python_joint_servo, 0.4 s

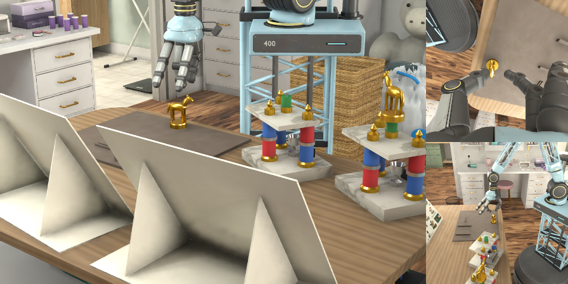R joints 42 19 8 129 -5 32 -14, 455 -278 162, 1 0 -100, 96 -29 1, 30, tips 0 -27 175, 30 116 165, 0 26 178, -30 124 157. Torso joints 505. Camera 2351 1 659, -94 -10 -34, -10 99 -2
arm.servo_j([0.742, 0.325, 0.146, 2.257, -0.089, 0.558, -0.237])
arm.gripper.move(0.030)
arm.move_thumb(0.000, -0.027, 0.175)
arm.move_index(0.030, 0.116, 0.165)
arm.move_middle(0.000, 0.026, 0.178)
arm.move_ring(-0.030, 0.124, 0.157)
torso.move(0.505)

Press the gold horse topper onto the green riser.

arm.servo_j([0.802, 0.360, 0.122, 2.273, -0.107, 0.506, -0.321])
arm.move_thumb(0.000, -0.028, 0.176)
arm.move_index(0.030, 0.122, 0.159)
arm.move_middle(0.000, 0.025, 0.178)
